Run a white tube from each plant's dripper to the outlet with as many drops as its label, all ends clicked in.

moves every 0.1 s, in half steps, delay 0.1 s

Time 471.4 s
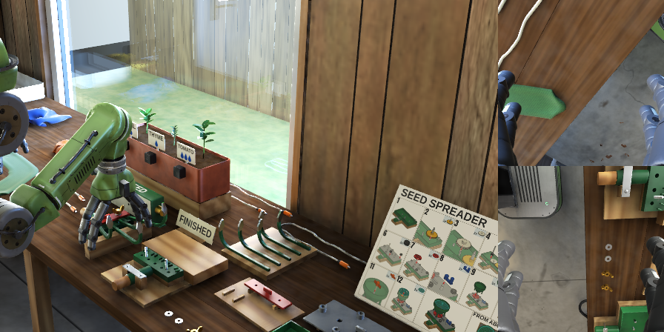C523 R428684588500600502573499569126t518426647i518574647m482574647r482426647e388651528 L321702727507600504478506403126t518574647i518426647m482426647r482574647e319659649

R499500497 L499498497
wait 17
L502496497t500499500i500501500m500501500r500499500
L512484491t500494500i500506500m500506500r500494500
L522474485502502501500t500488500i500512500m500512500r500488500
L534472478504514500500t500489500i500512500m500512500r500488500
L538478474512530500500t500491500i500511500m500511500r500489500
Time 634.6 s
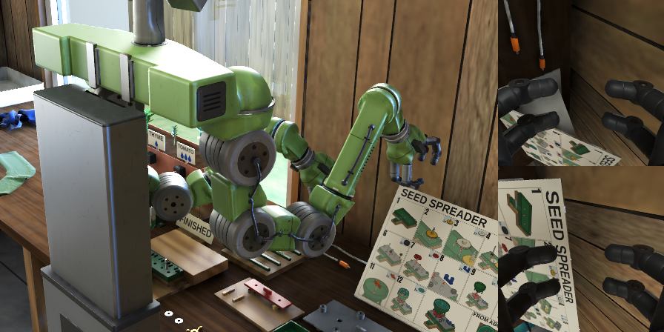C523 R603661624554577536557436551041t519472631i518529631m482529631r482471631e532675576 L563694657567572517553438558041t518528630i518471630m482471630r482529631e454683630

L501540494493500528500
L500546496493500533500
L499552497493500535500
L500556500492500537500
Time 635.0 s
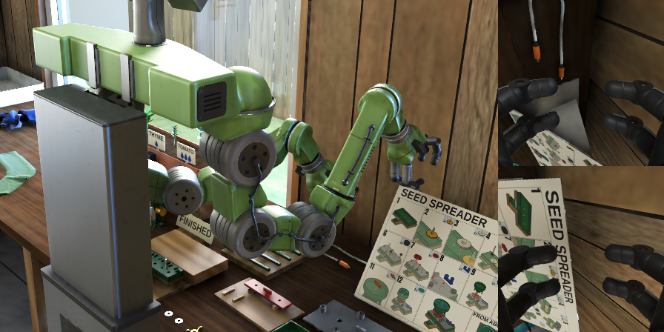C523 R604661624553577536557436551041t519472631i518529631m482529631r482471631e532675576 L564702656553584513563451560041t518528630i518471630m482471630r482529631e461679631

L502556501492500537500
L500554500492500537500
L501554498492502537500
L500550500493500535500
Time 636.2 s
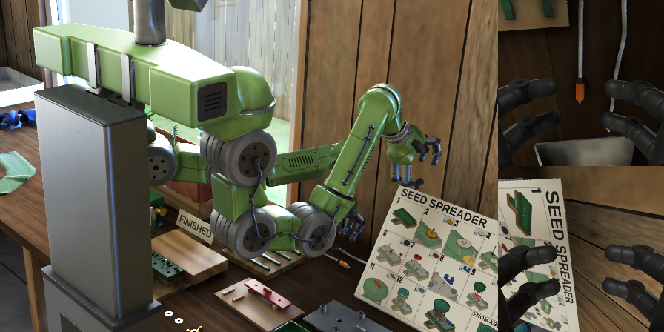C523 R603661623553577536557436551041t519472631i518529631m482529631r482471631e532675576 L563728655504600503578495563041t518528630i518471630m482471630r482529631e485666636

L497516501t500495500i500505500m500505500r500495499
L496532502
L495548501501498498500t500497500i500505500m500505500r500495500
L495556501501496498500t500498500i500505500m500504500r500495500
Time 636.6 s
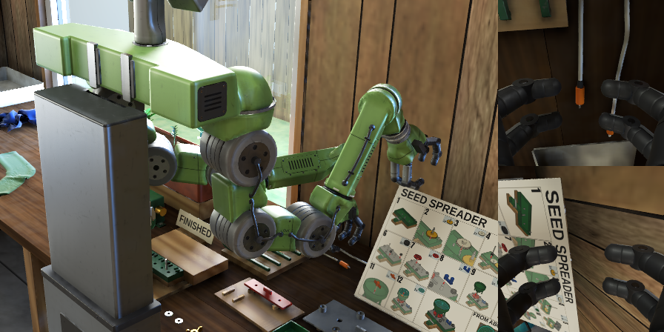C523 R604661623553577536557436551041t519472631i518529631m482529631r482471631e532675576 L564732656504600503578495563033t518524630i518475630m482475630r482525630e485667636

L496550500m500504500
L497534501t500498500i500503500m500504500r500497500
L498522499t500497500
L496516500t500499499i500504499m500503499r500496499
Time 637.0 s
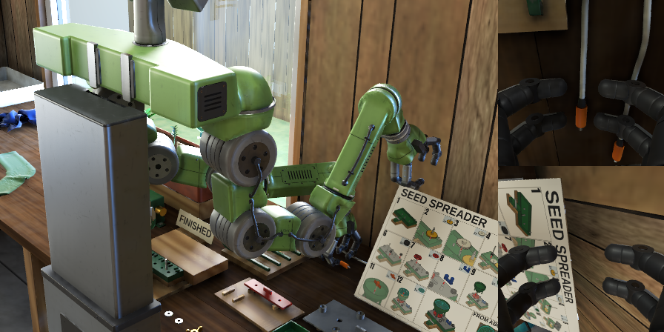C523 R604661624553577536557436551041t519472631i518529631m482529631r482471631e532675576 L563742656504600504577495564026t518522630i518480630m482479630r482521630e486670636

L497508501t500493496i500513494m500512494r500487494
Lt500499500i500501500m500501500r500499500
Li500497502m500497502r500503502
Lt500501502i500499503m500498503r500501503
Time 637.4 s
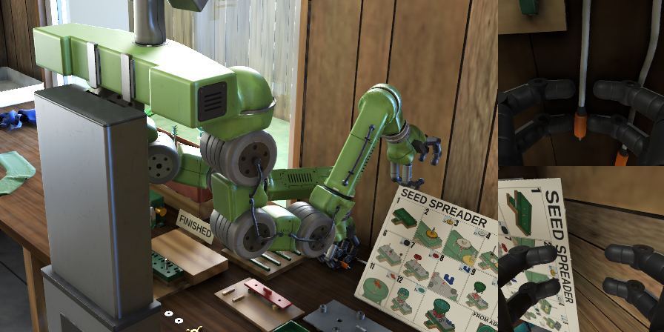C523 R604661623553577536557436551041t519472631i518529631m482529631r482471631e532675576 L563744656504600504577494564013t518517628i518488627m482487627r482513627e486671636

Lt500496501i500503501m500503501r500497501
Lt500494501m500504501
Lt500494500i500505500m500504500r500495500
Lt500495500i500504500m500505500r500496500
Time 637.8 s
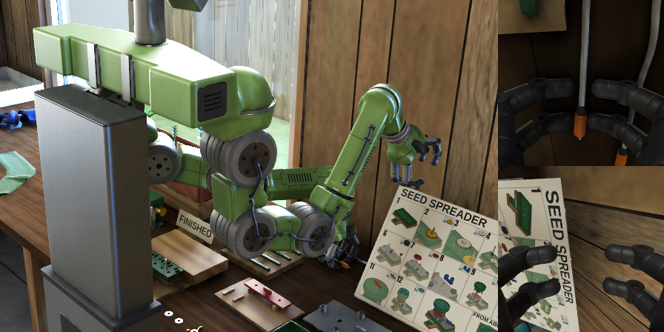C523 R604661623553577536557436551041t519472631i518529631m482529631r482471631e532675576 L563744656504600504577494564012t518515631i518487630m482486630r482514630e486671636

Li500504500m500505500r500498500
Lt500497500i500505500m500499500r500501500
Lt500496500m500499500
Lt500496500i500505500
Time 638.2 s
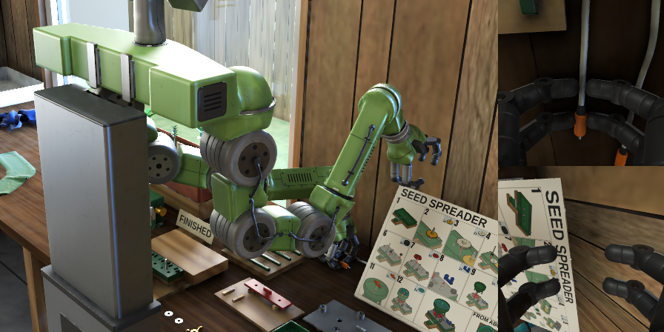C523 R604661623553577536557436551041t519472631i518529631m482529631r482471631e532675576 L563744656504600504577494564004t518511631i518491630m482488631r482512631e486671636

Lt500495500i500505500
Lt500497499i500506499
Lt500491493i500514490m500514492r500486492
Lt500482485i500526478m500526481r500474482
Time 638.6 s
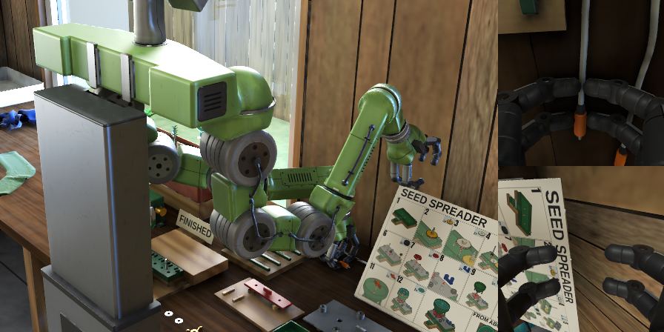C523 R604661623553577536557436551041t519472631i518529631m482529631r482471631e532675576 L563744656504600504577494564001t518509632i518492632m482487631r482513631e486671636

Lt500476478i500533466m500533471r500468472
L497500501i500533468m500532472r500469473
Lt500478481m500532473
Lt501478482i500532470r500470474
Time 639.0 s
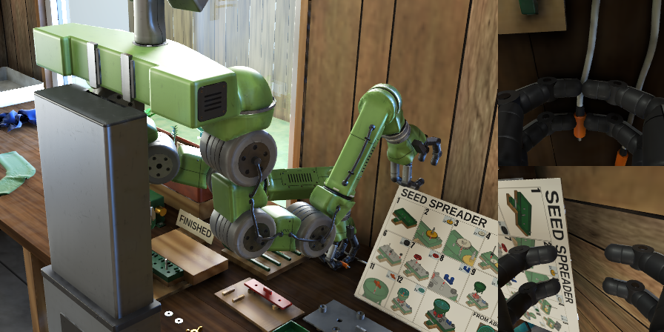C523 R604661624553577536557436551041t519472631i518529631m482529631r482471631e532675576 L563744656504600504577494564000t518507630i518493630m482489629r482510629e486671636

hold
hold
hold
hold
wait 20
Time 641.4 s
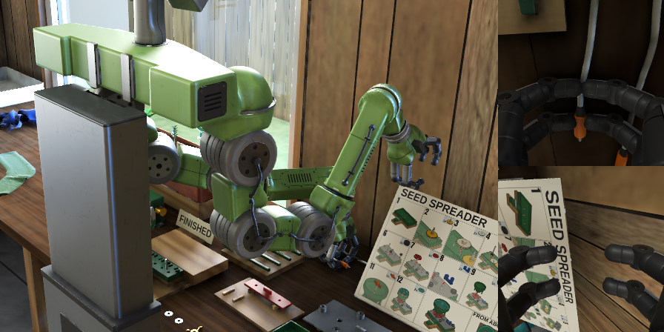C523 R604661623553577536557436551041t519472631i518529631m482529631r482471631e532675576 L563744656504600504577494564000t518507629i518494630m482489629r482510629e486671636

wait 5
L498496499
L497488501
L496474502
L495454504
L493438508500500496500
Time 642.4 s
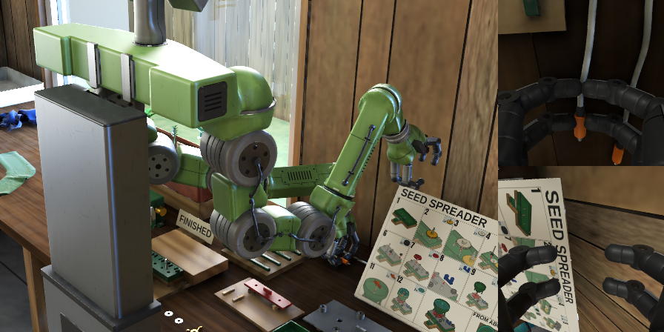C523 R604661624553577536557436551041t519472631i518529631m482529631r482471631e532675576 L563741656505600504577494564000t518507629i518494630m482489629r482510629e485670636

L491420516503500483500
R495498501 L482410522505502471500
R483498513 L474404529508502463500
R471498530 L469406537506500462500
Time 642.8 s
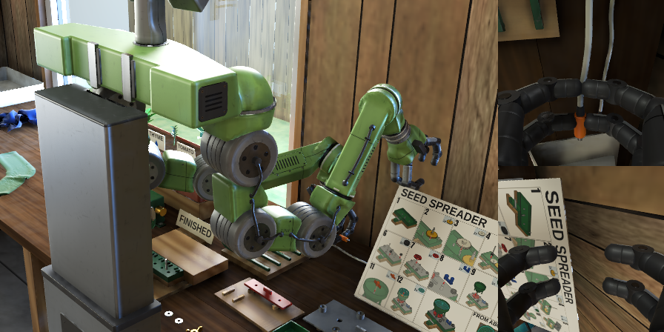C523 R604661624553577536558436551041t519472631i518529631m482529631r482471631e532675576 L562724660520598506575481563000t518507629i518494630m482489629r482510629e477672636

R458498547 L464412546506500462500
R447502564499500502500 L458420552506500462500
R436506574494500510500 L451428557508502463500
R430510577487500518500 L450436559508502463500
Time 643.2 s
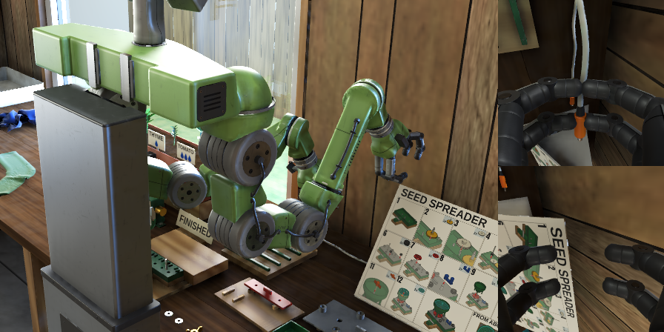C523 R596661633553577535558437551041t519472631i518529631m482529631r482471631e528675581 L556708668543590510568460562000t518507629i518494630m482489629r482510629e461678636

R432526576484500523500e479458541 L455448550505500468500e462518501
R439548569483500525500 L462462541503500474500
R455572553485500526500 L476476525505500484500
R472590537485500526500 L488490512502500492500
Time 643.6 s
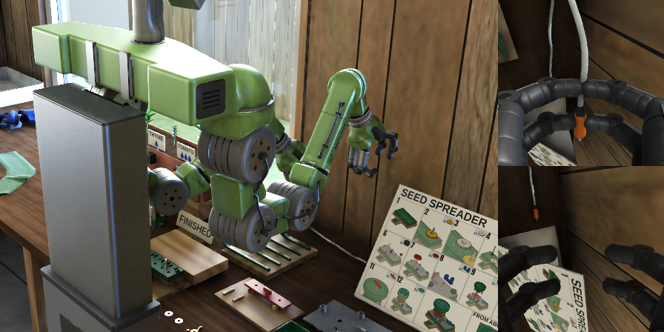C523 R581670650539589525568454558041t519472631i518529631m482529631r482471631e524668589 L547695680564576513556442559000t518507629i518494630m482489629r482510629e449683636

R490600522485500526500 L498494503
R499606509486500524500
R504608505486500524500
R503606502483500525500
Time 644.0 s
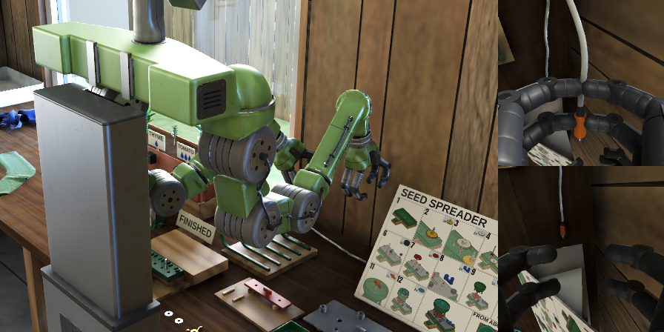C523 R578692654521597514575475562041t519472631i518529631m482529631r482471631e525671593 L546694681565574513555441559000t518507629i518494630m482489629r482510629e447684636

R503606502483500525500
R505604503487500522500 Le497490498
R503598502490500517500
R502588501494500510500
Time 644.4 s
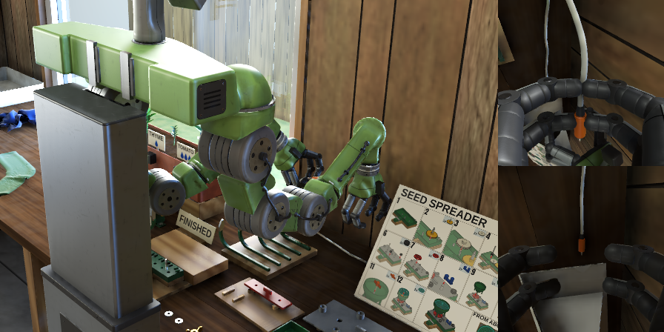C523 R579714655504600502577496563041t519472631i518529631m482529631r482471631e530674596 L546694681565574513555441559000t518507629i518494630m482489629r482510629e447684636

R500568500497500505500
R500546500
R500522500
hold
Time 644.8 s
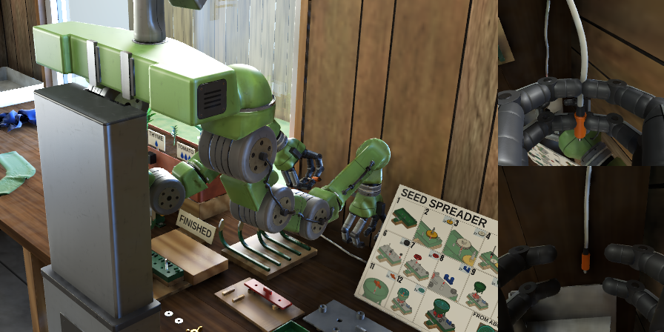C523 R579728655499600499578501563041t519472631i518529631m482529631r482471631e531677597 L546694681565574513555441559000t518507629i518494630m482489629r482510629e447683636

hold
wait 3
R499498497
hold
L498498496
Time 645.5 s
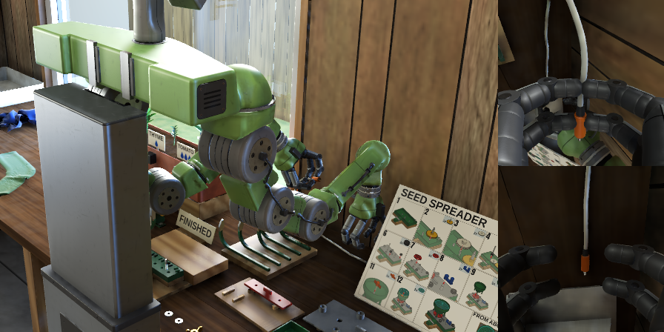C523 R580728656500600500577500563041t519472631i518529631m482529631r482471631e531677596 L546694681565574513555441559000t518507629i518494630m482489629r482510629e447683636

R499498497
hold
L498500499
hold
hold
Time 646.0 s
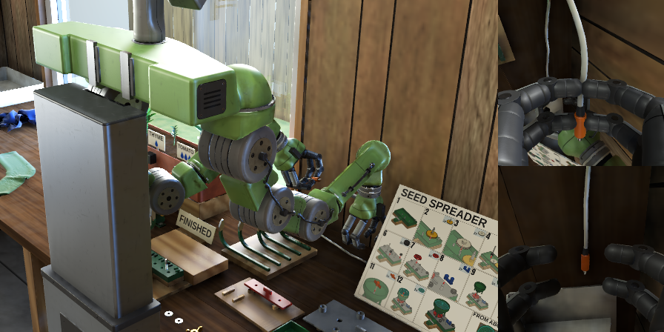C523 R580728655500600500577500563041t519472631i518529631m482529631r482471631e531677596 L546694681565574513555441559000t518507629i518494630m482489629r482510629e447683636

hold
hold
hold
hold
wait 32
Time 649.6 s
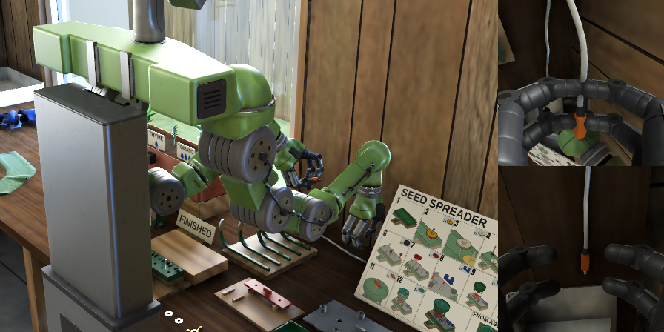C523 R580728655500600500577500563041t519472631i518529631m482529631r482471631e531677596 L546695681565574513555441559000t519507629i518494630m482489629r482510629e447683636

hold
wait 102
Lt499479484
hold
hold
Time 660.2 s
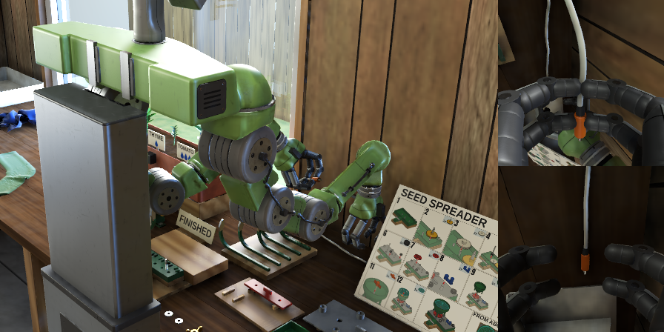C523 R580728655500600500577500563041t519472631i518529631m482529631r482471631e531677596 L546695681565574513555441559000t518506628i518493631m482489629r482510629e447683636

R501514498500502500500t500502500i500497500m500497500r500503500e503512502 Li500532468e505508503
R505534499500504500500t500505500i500495500m500495500r500505500 Li500532469m500531474
R508550498500504500500i500495500m500495500r500505500
R509552501503504499500i500495500m500495500r500505500 Lt501480484
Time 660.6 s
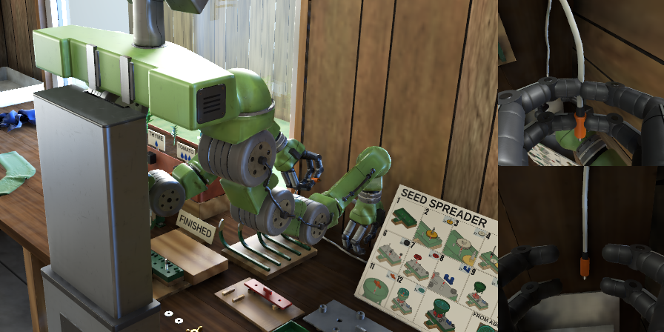C523 R580732655500600499578501562037t519474631i518527631m482527631r482473631e532680596 L546695681565575513555441559000t517505628i518494631m482489629r482510629e447684636

R504550498t500502500i500495500m500495500r500505500
R501534498t500502500i500495500m500496500r500504500
R498522499t500503500m500497500r500503500 Lr500469474
R498516499t500503500
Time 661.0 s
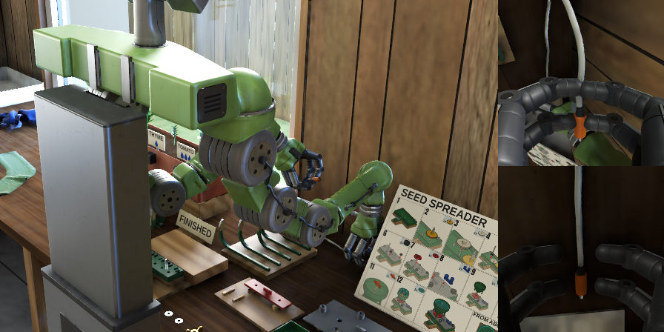C523 R582742655500600500579500561027t519478631i518520631m482520630r482480630e532681596 L546695681565574513555441559000t518505628i518495631m482489629r482510629e447684636

R498508499t500503498i500493497m500493497r500507497
Rt500501500i500499500m500499500r500501500
Rt500503498i500495498m500495498r500505498
Rt500501501i500499502m500499502r500501502
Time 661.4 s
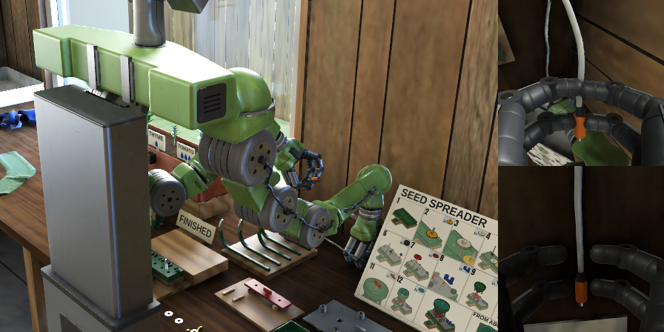C523 R582744656500600500579500561020t519481630i518516630m482517629r482483629e532681596 L546695681565574513555441559000t518505629i518495631m482489629r482510629e447684636

Rt500504500i500496501m500496501r500504501
R498500499t500504501i500496501m500497501r500503501
Rt500505500i500495500m500495500r500505500
Rt500504500i500495500m500495500r500505500
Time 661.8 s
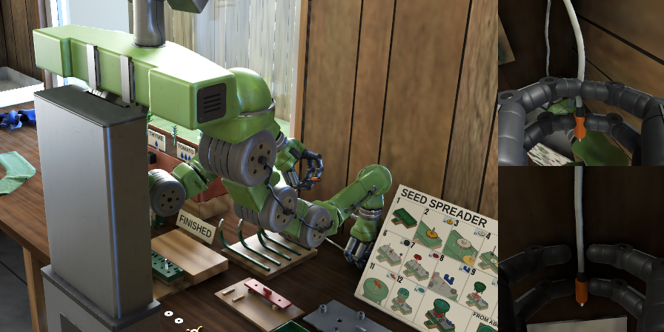C523 R582744656500600500579500561011t519485630i518512631m482513630r482487630e532681596 L546695681565574513555441559000t518505629i518495631m482489629r482510629e447684636

Rt500504500i500495500m500501500r500499500
Rt500504500i500495500m500501500r500499500
Rt500504500i500495499
Rt500504500i500494500
